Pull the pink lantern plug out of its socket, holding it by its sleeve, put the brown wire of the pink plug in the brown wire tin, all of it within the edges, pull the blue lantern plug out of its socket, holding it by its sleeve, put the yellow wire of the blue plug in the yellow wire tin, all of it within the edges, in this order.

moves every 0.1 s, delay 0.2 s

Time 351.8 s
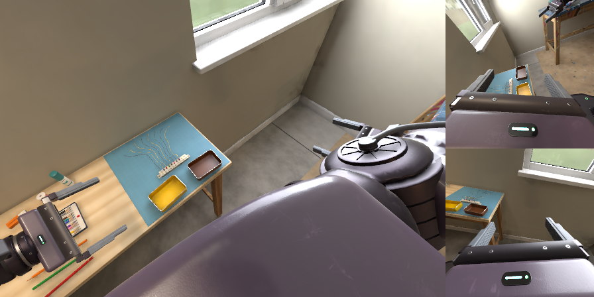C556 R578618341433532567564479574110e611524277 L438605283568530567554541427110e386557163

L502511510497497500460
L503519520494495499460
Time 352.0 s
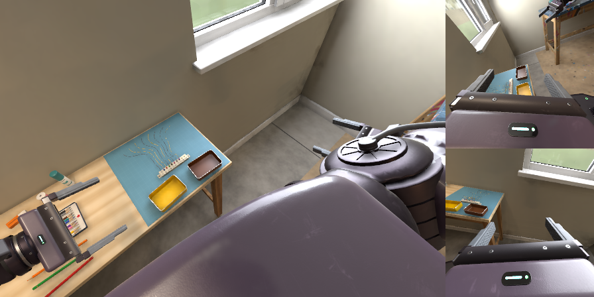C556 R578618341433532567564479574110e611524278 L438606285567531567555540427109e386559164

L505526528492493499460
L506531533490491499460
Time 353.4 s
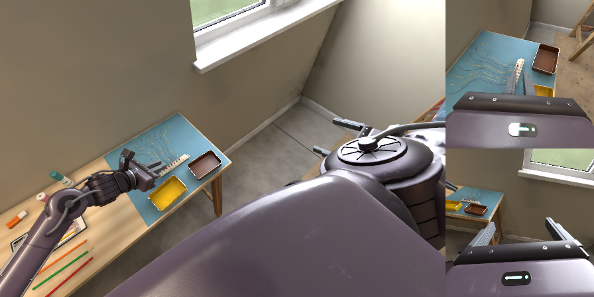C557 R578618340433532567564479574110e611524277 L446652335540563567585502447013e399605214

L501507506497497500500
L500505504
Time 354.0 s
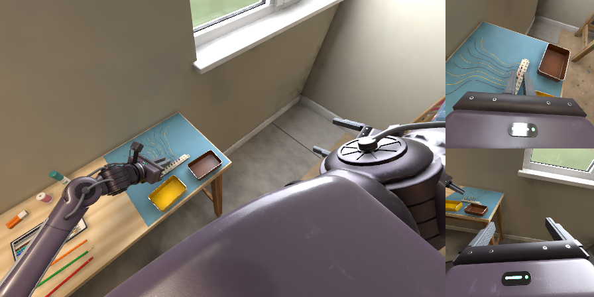C556 R578618340433532567564479574110e611524277 L447655339538565566586501449013e401606220

hold
hold
hold
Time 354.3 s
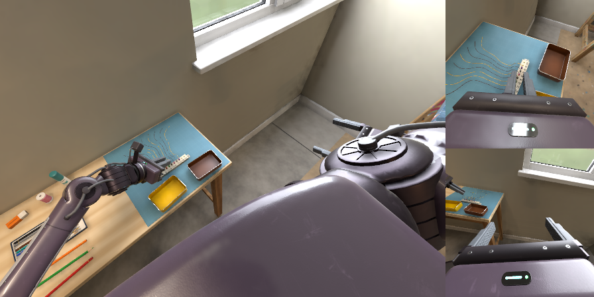C556 R578618340433532567564479574110e611524277 L447655339538565566586501449013e401606220

L499501497
hold
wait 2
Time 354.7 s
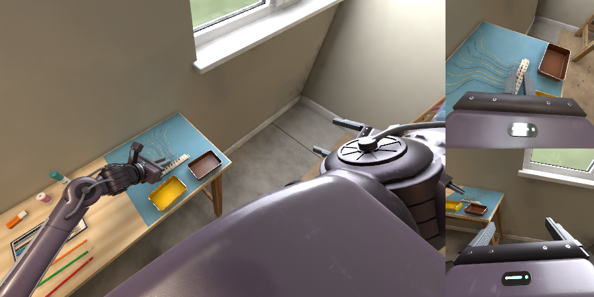C556 R578618340433532567564479574110e611524277 L447656338538565566586501449013e401606219

L503505504
L505510508
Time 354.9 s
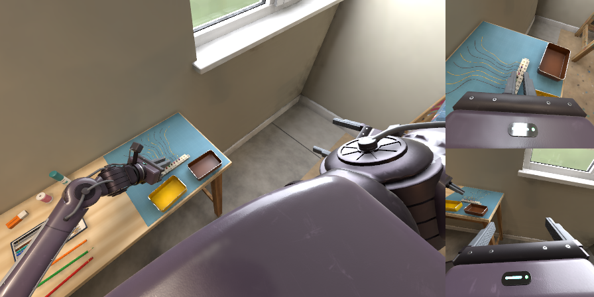C556 R578618341433532567564479574110e611524277 L447656338538565566586501449013e401606220

L507515512
L507518513
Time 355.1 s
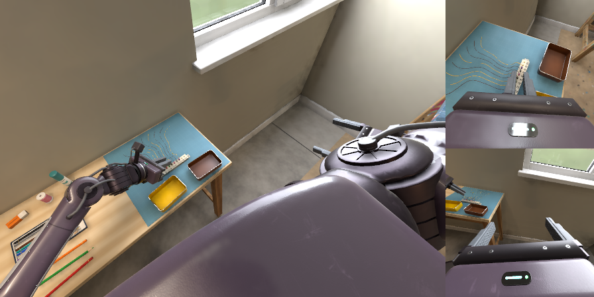C556 R578618341433532567564479574110e611524277 L448658340538565566586500449013e403606222

L506517509
L503514504500499500500
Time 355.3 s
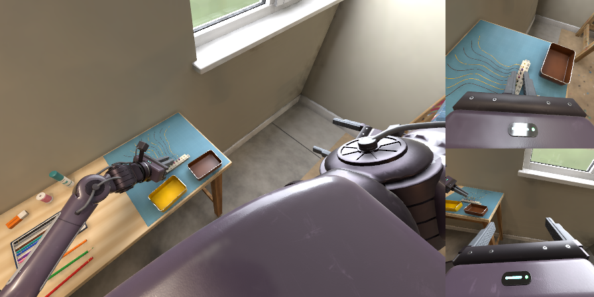C556 R578618341433532567564479574110e611524277 L450662344538565565586500449013e405607225

L500511500
L500508499500500500500
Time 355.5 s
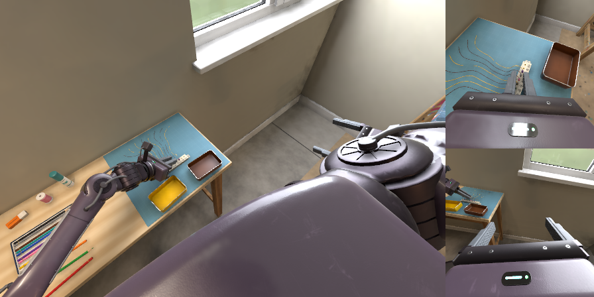C557 R578618340433532567564479574110e611524277 L450665345538565566587500450013e407608226

L500507499
L501504499
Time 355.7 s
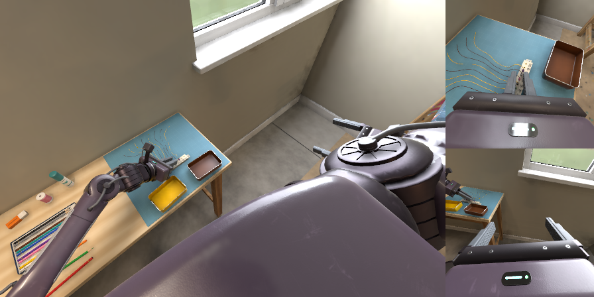C556 R578618340433532567564479574110e611524277 L450667345538565566587500450013e407608227

hold
L500501499
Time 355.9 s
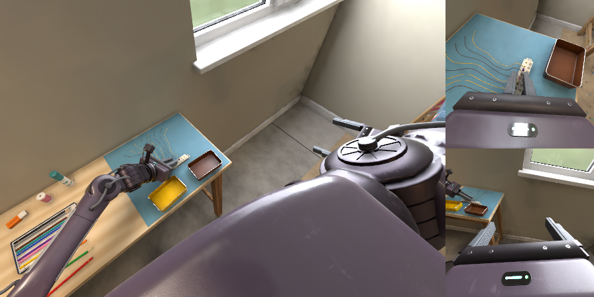C556 R578618340433532567564479574110e611524277 L451667345538565566587500450013e408608227

L500501499500500500486
hold
hold
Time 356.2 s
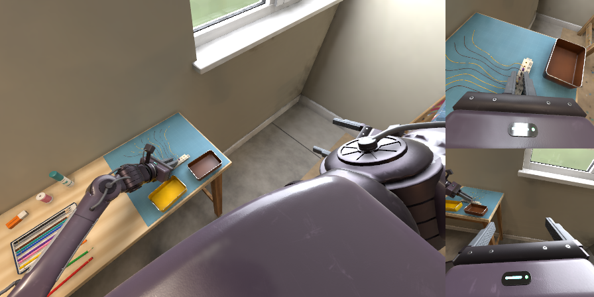C556 R578618340433532567564479574110e611524277 L451668345538566565586500450013e408608227

hold
hold
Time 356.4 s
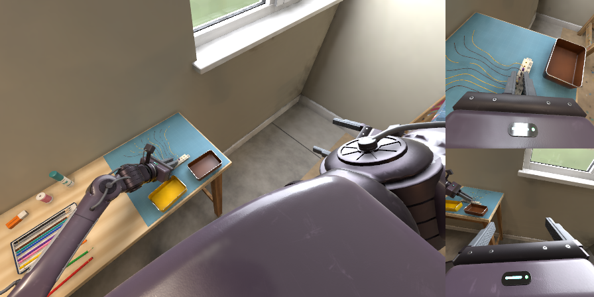C556 R578618340433532567564479574110e611524277 L451668345538566565586500450004e408608227

hold
L500498499
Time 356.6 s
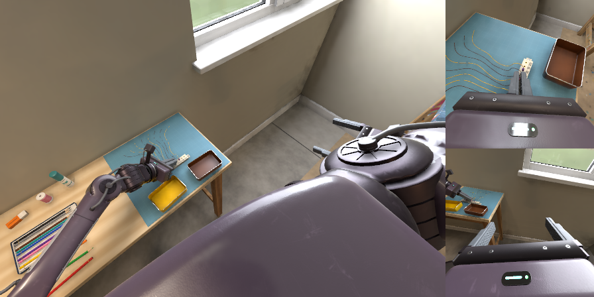C556 R578618340433532567564479574110e611524277 L451668345538566565586500450003e408608227

L500492499
L500483499
L500473499
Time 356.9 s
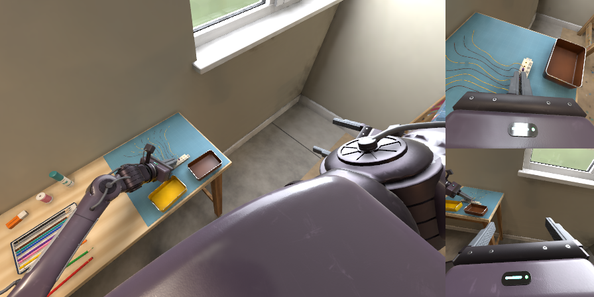C557 R578618340433532567564479574110e611524277 L451667345538566565587500450003e407608227

L499465498
L499456499e492492502
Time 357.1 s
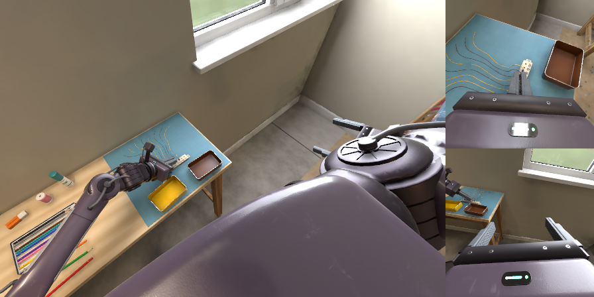C556 R578618340433532567564479574110e611524277 L451661345538566566587500450003e406607227

L500451499
L500448499
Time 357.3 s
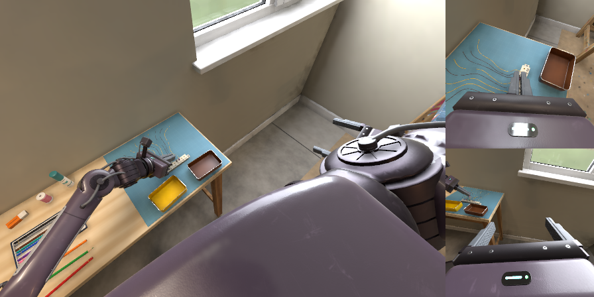C556 R578618340433532567564479574110e611524277 L451651345538565566587500450003e404605227

L500449498
L500452499
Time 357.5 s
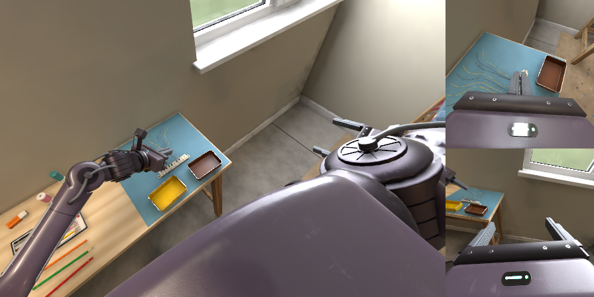C556 R578618340433532567564479574110e611524277 L451642345538565566587500450003e401602228

L500457499
L500463499
